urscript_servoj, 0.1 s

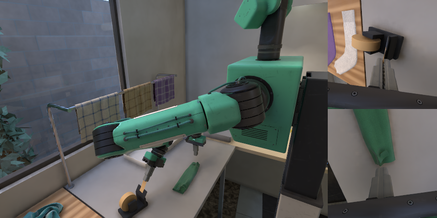R joints 45 33 -83 118 49 -91 -8, 383 -88 91, -1 -1 -100, 100 1 -1, 0. L joints 75 36 -115 113 53 -101 74, 466 270 126, 13 60 -79, -17 -77 -61, 2. Torso joints 793. Base. Camera -40 773 730, 56 -75 -34, -81 -58 -5
servoj([0.7888, 0.5809, -1.4567, 2.0578, 0.8549, -1.5844, -0.1461]) # right
rq_move(255) # right
servoj([1.3030, 0.6361, -2.0027, 1.9697, 0.9172, -1.7709, 1.2947]) # left
rq_move(251) # left
set_torso([0.793])
set_base([0.000, 0.000, 0.0000])

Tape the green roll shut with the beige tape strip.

servoj([0.7882, 0.5818, -1.4573, 2.0587, 0.8535, -1.5837, -0.1457]) # right
rq_move(249) # right
servoj([1.2977, 0.6345, -2.0019, 1.9681, 0.9108, -1.7714, 1.2972]) # left
rq_move(250) # left
set_base([0.000, 0.000, 0.0001])
